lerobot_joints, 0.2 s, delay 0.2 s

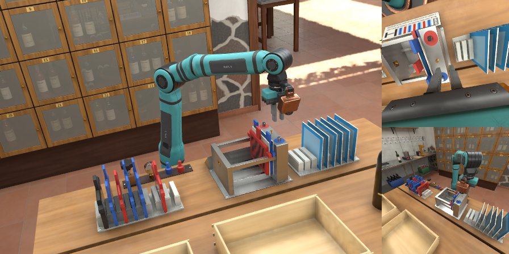R joints -48 3 78 0 100 36, 471 452 1140, 0 -1 -100, -20 98 -1, 20. Base. Camera 1771 101 1829, -89 1 -46, 7 99 -12
{"j1.pos": -47.9, "j2.pos": 2.9, "j3.pos": 77.6, "j4.pos": -0.4, "j5.pos": 99.6, "j6.pos": 36.2, "grip.pos": 18, "forward.pos": 0.0, "left.pos": 0.0, "turn_left.pos": 0.0}

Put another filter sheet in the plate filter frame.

{"j1.pos": -54.4, "j2.pos": 10.6, "j3.pos": 69.2, "j4.pos": -0.1, "j5.pos": 100.2, "j6.pos": 42.8, "grip.pos": 18, "forward.pos": -0.1, "left.pos": -0.1, "turn_left.pos": 0.0}
